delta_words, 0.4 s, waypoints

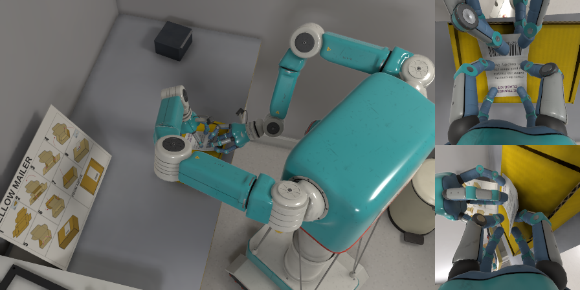R 10 1386 844, -91 40 -8, 35 65 -68, 22, tips 0 -17 123, 21 0 122, 0 18 123, -18 0 123. L -50 1393 865, 29 95 -7, 46 -20 -87, 59, tips 0 37 123, 36 0 123, 0 -36 123, -34 0 123. Base. Camera 2283, 1 86 51, 100 -2 0

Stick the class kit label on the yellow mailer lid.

R left 1 up 3 away 2 tipaway 0 open 1t500500500i503500503m500500500r500500500 L down 7 near 2 tipnear 1 tipright 1 open 7t500500500i500500500m500493502r491500502 B500500500
